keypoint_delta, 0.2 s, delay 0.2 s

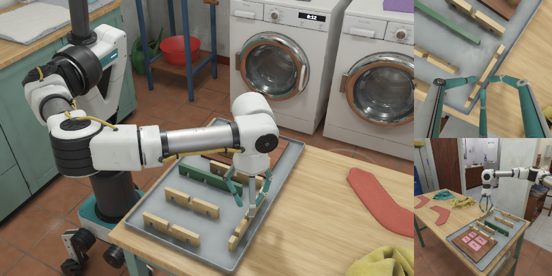R 77 786 697, 0 100 0, 87 0 -49, 31, tips 0 -23 199, 19 11 199, -19 11 199. Base. Camera 857, -2 62 78, 100 4 0

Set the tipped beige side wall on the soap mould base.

R502499498528500484473500515t500509498i490494497m510494497 B500500500
